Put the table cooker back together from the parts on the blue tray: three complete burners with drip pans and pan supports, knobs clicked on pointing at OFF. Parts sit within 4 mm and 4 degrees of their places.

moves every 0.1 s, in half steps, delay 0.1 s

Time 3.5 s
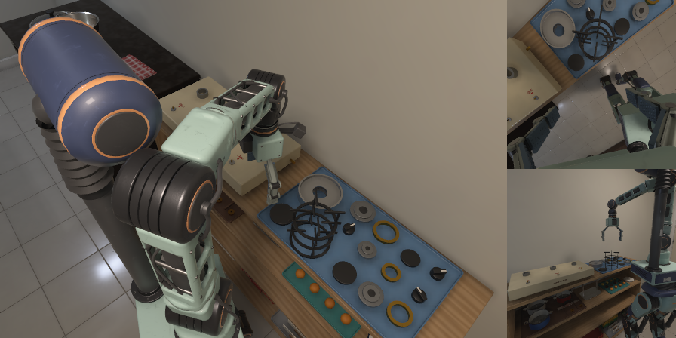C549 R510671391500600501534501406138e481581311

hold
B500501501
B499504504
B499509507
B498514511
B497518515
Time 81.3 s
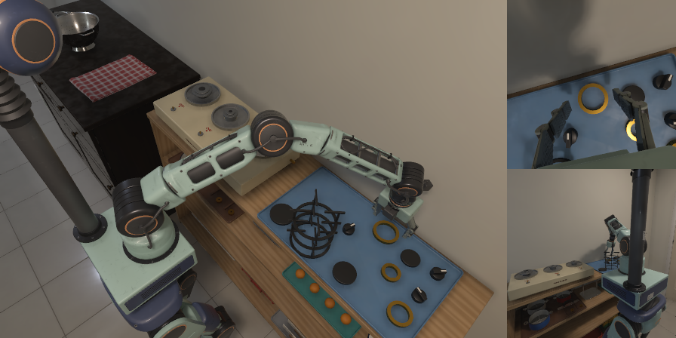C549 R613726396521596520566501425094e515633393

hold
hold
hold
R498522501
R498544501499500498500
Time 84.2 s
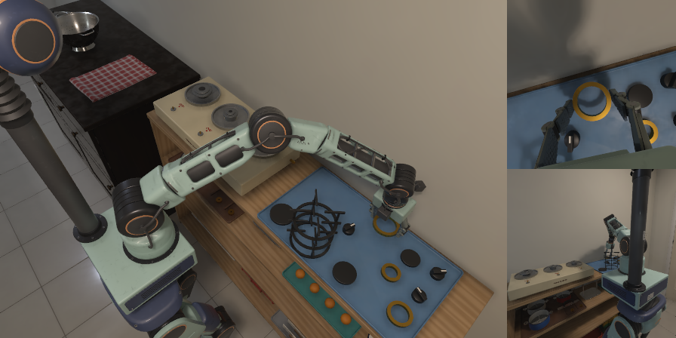C549 R609727400522595520566500425081e511627397

R433454567
R428462574500498500500
R424470575
R426476574499496503500
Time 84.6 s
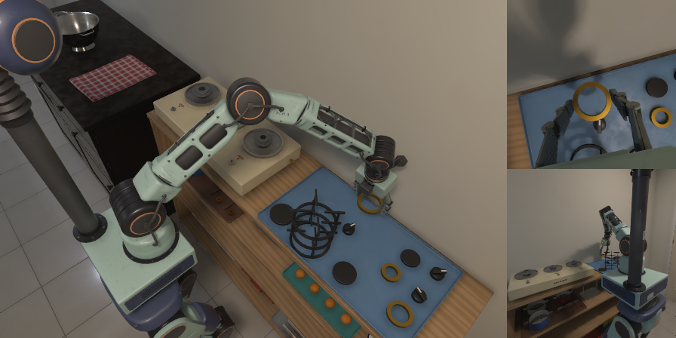C549 R594717415522595520567500426081e496614405

R424480575
R422482576e435466531
R422482576500498500500e434470529
R422484576500496500500e436472524
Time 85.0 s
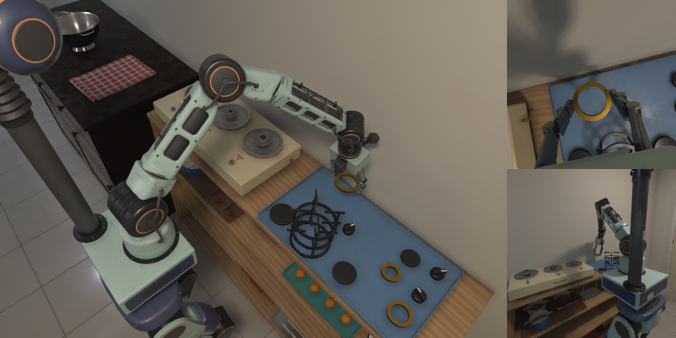C549 R579713430521596520568500427081e486608410

R421486572
R418486571501498502500
R418484571501496502500
R416484572
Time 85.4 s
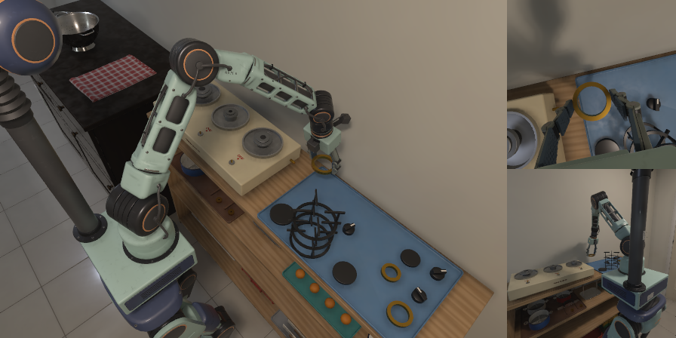C549 R559710448521596521570501428081e468600415

R417484570
R416486568500496500500e439488512
R414486569
R415488570
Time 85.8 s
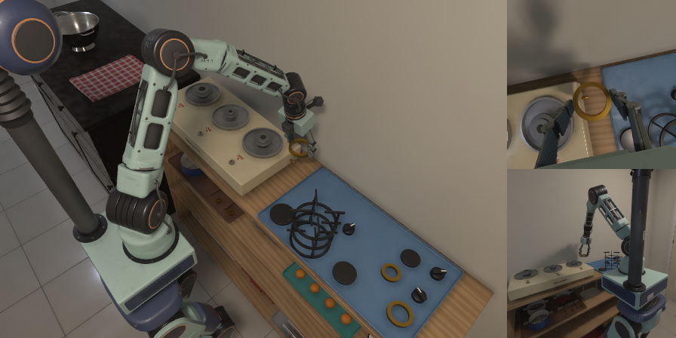C549 R540707463520596521571501430081e454597416

R417490570499498503500
R417492570501496502500
R420494571500496500500
R417494574500496500500e452508519
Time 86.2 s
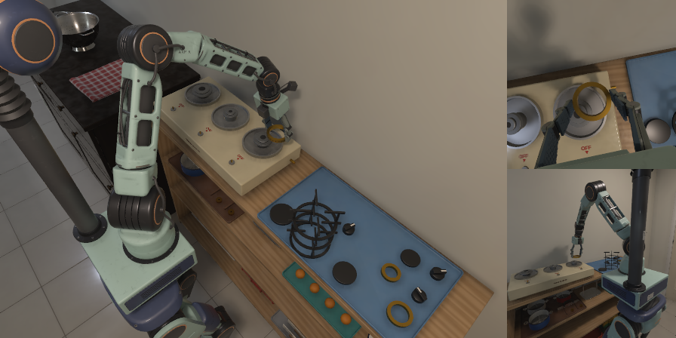C549 R524705476519596521572501431081e447597418

R418496576e452512521
R421498574501498502500e459514520
R422498576501496502500e461518521
R422498576e462520523
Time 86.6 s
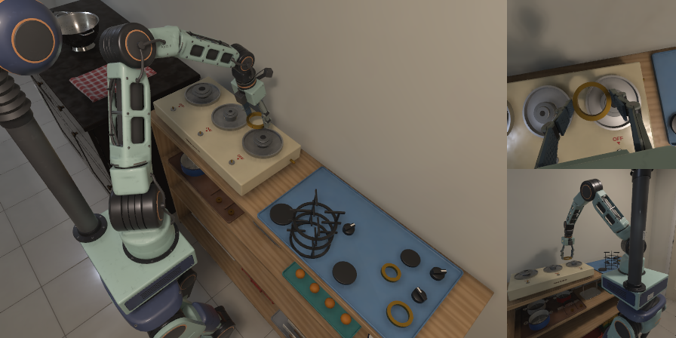C549 R504704495518596521574501433081e434600424

R421500579502496499500e461524526
R421500579
R422502581
R423502578501498502500
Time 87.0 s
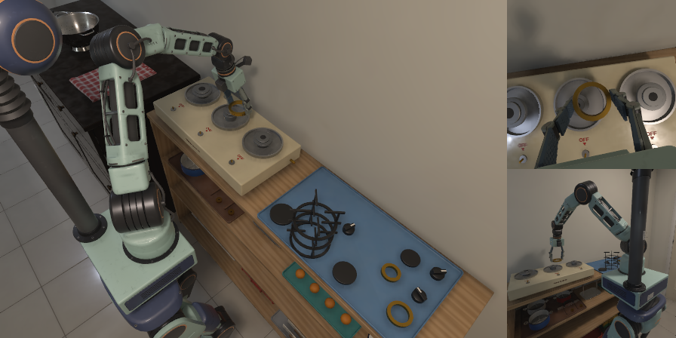C549 R488704509518596522575501434081e428605428

R424502580501496502500
R424502580
R424504580502496499500
R426504579e477554537
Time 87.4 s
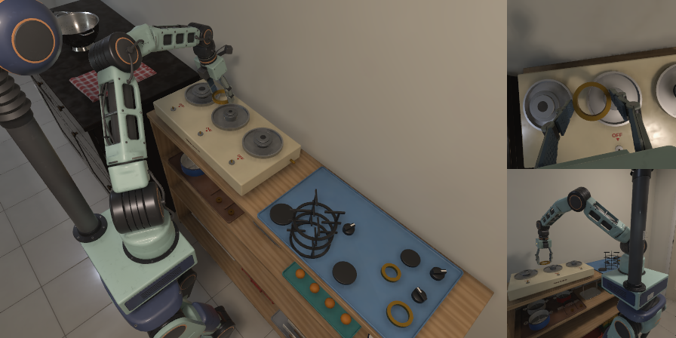C549 R469705529517596521576501435081e421616438

R428504575e484560538
R434504569503498501500e493556534
R449504553
R468502536
